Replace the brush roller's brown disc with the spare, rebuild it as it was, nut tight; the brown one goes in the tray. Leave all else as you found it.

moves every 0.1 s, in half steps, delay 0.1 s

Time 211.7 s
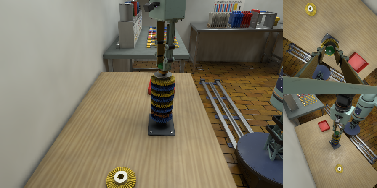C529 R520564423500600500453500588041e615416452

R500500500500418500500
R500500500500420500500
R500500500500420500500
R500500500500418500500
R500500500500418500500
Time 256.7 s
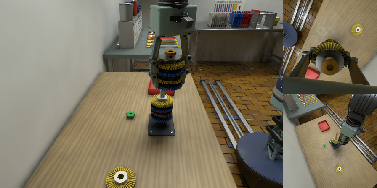C529 R522574400501600502405501469089e613423438

R505594457
R505594457
R505594457
R505594457
R503594458
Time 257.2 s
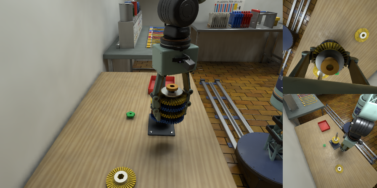C529 R524601387501600501405501469089e605438427

R504596461
R504596465
R502592477
R501582492
R500560500
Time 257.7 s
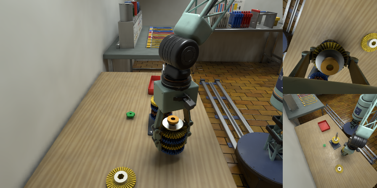C529 R525629378501600501405501469089e596459416

R499536502
R499520502
R499514502
R499508502
hold
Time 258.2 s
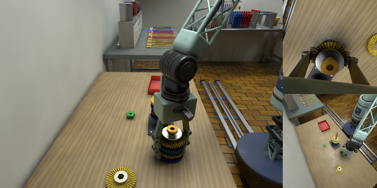C529 R524636379500600500405500469089e594463415

R500502500
hold
R500504500500500500527
hold
hold
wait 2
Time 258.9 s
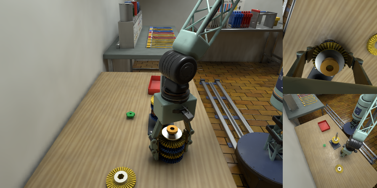C529 R524636379500600500405500469116e594464415

hold
R500498500
R499484504
R497464509500500500504
R494432517
R492410523500500500506
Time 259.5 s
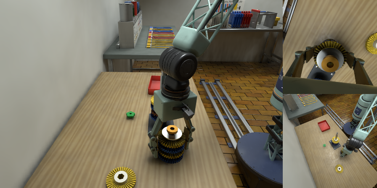C529 R524633380500600500405500469116e595461416

R492396527
R491398531499500497500
R489404541497500497500
R487418557491500495500
R485446580484500492500
